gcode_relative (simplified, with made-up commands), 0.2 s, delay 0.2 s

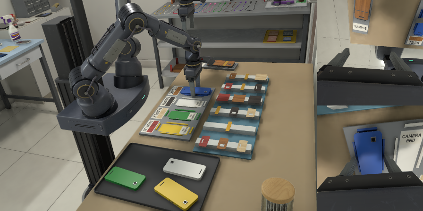R 435 113 27, 0 0 -100, 1 -100 0, 74. L 332 385 228, 0 0 -100, 1 -100 0, 110. Base. Camera 866 -1118 712, -40 77 -50, 91 38 -14

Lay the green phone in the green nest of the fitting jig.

T1 G91 G1 X-2.6 Y-23.7 Z20.4
